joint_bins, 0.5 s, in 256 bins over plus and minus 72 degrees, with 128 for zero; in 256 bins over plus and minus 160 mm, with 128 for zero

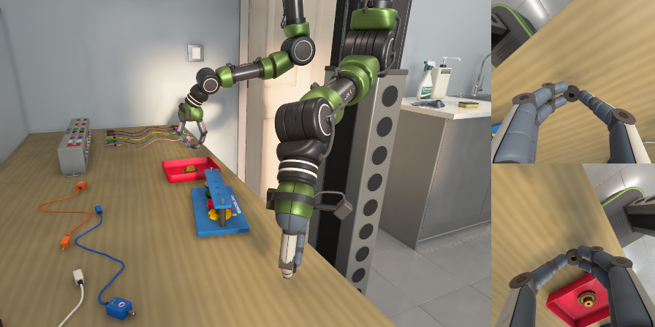R joints 7 -18 97 -18 -45 -150, 378 -280 57, -5 2 -100, -88 48 5, 15, tips 0 -17 144, 12 15 147, -12 14 146. L joints 32 -5 83 -16 -43 -153, 403 443 46, -3 -4 -100, 63 77 -5, 15, tips 0 16 145, 12 -16 146, -12 -16 147. Torso joints 835. Base. Camera 649 807 374, -38 -86 -33, -92 40 2

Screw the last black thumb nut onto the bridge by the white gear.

101 127 140 130 118 125 1 128 128 128 128 128 128 128 128 128 114 124 147 111 101 161 0 128 128 128 128 128 128 128 128 128 128 128 128 128
